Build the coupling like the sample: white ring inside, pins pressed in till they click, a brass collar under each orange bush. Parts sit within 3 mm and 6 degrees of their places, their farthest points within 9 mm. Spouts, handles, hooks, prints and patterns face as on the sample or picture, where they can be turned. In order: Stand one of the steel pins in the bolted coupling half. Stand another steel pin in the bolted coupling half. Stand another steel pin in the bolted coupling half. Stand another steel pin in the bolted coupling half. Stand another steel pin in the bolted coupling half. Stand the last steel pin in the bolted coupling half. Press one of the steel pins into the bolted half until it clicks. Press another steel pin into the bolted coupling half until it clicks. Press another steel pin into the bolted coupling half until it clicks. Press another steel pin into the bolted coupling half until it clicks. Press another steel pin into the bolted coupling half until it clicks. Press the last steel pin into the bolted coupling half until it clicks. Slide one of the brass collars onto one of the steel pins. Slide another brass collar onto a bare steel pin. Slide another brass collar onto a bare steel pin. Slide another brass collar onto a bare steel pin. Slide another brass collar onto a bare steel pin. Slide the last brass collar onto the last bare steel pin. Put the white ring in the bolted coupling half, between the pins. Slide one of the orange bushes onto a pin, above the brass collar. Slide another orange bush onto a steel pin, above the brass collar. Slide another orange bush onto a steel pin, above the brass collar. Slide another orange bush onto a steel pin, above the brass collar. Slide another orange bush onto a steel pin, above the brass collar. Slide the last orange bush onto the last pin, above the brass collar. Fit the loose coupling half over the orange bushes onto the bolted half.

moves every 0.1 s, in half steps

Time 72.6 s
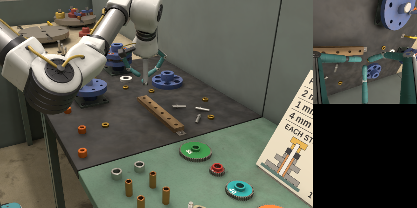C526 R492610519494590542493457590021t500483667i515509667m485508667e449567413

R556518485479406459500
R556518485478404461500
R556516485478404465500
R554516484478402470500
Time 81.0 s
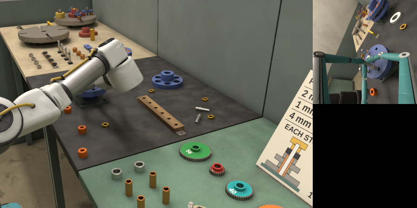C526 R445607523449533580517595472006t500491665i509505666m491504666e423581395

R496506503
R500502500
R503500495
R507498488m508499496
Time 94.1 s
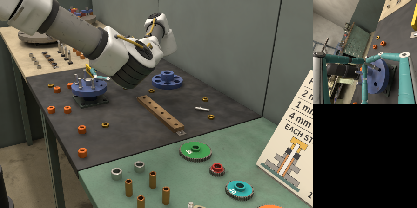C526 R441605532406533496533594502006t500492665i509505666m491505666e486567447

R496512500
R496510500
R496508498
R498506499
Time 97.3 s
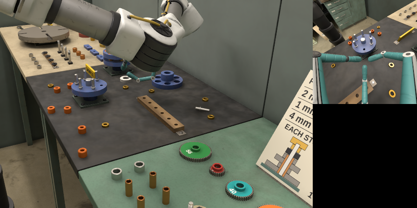C526 R475606524425566497538547580021t500483667i515508667m485508668e497554440

R602516467572430460500
R602516467568426460500
R602516467563422459500
R601516466559418459500
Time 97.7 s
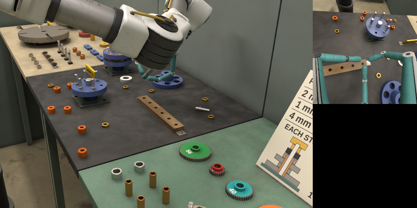C526 R492610518442582498507508599021t500483667i515508667m485508668e500550434

R600518468554414459500
R601518466548412458500
R600518468543410460500
R601520466536408458500
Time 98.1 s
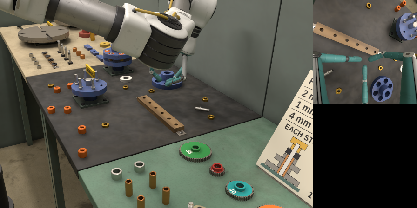C526 R510614513462593499460485590021t500483667i515508667m485508668e502548429

R600520468532404458500
R598520467528404458500
R597518469523404458500e513482464
R592518469518408459500
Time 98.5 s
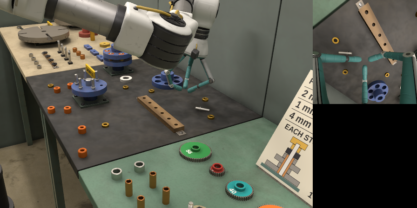C526 R528618508485599499418488555021t500483667i515508667m485508668e504546424

R578516474510420465500
R560512478505438473500
R536506488502462483500
R517502493500480491500
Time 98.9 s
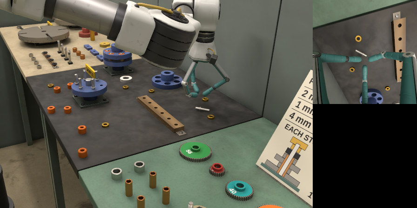C526 R538620505498600500404498527021t500483667i515508667m485508668e505544419

hold
hold
hold
hold
R511514497
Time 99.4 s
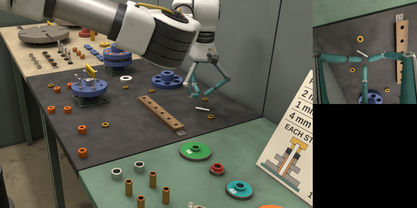C526 R539620505500600500403500523021t500483667i515508667m485508668e505544419

R524534493
R537554491
R540562490
R529560493
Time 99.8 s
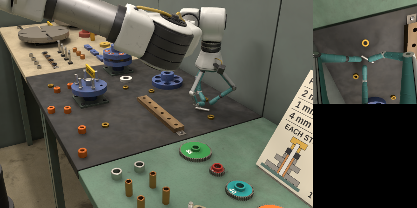C526 R545629504499600500403499524021t500483667i515508667m485508668e504546421

R516554495
R505536498
R501520498
hold
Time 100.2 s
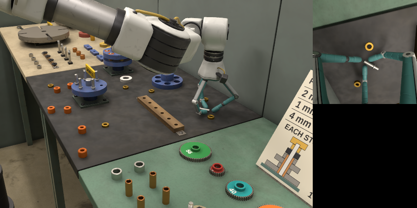C526 R546634504500600500403500524021t500483666i515508667m485508668e503549423

Rt500502501i498499500m503499500
Rt500504501i496498500m505498500
R496500500i496498500m504498500
Rt500504501i496498500m504497500
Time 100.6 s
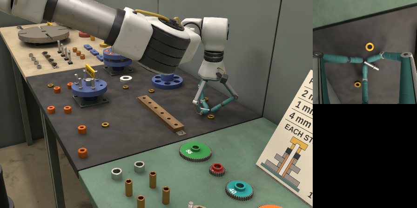C526 R547634504500600500403500524013t500487666i512507667m489506667e503549423

Rt500504501i496498500m503498500
Rt500499500i499500499m501499499
Rt500500499i497499498m503498498
Rt500502498i494497496m506497496
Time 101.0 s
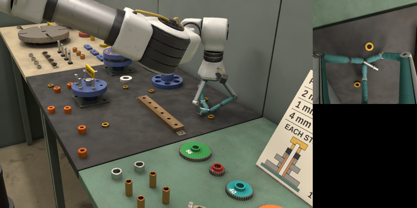C526 R546635504500600500403500524009t500490666i510505667m491504667e503549423

Rt500504498i493496496m507497496
hold
Ri494498497
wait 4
R498498499
hold
hold
R496472500500502500500
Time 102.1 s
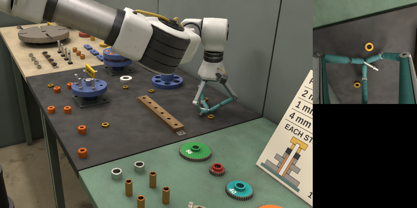C526 R546635504500600500403500524006t500491665i509505666m491504666e503549423

R490448501501508503500
R467432507500532512500
R437434511499558522500
R412448518496578532500e501496503
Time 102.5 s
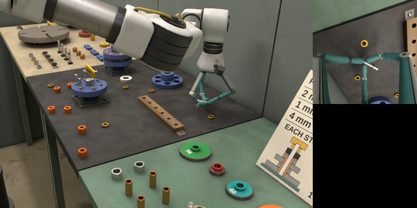C526 R542627504495600501407495536006t500491665i509505666m491504666e504547421

R400460520492590539500e499502506
R396468523487594541500
R393470524483596543500
R393472524476594544500
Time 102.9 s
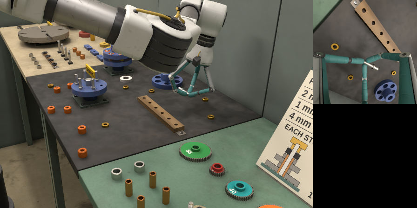C526 R528622507478597503433483572006t500491665i509505666m491504666e504548422

R394472522473592545500
R394474522466590545500i493498497
R392476523462588545500
R392476523456586547500e491516509
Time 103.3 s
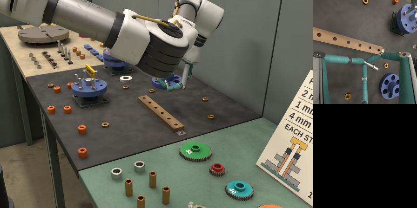C526 R510618511457590505480485597006t500491665i509505666m491504666e502551423

R393476524454584546500
R393476521449582547500
R394476522445578547500
R392476523439574549500t500502499
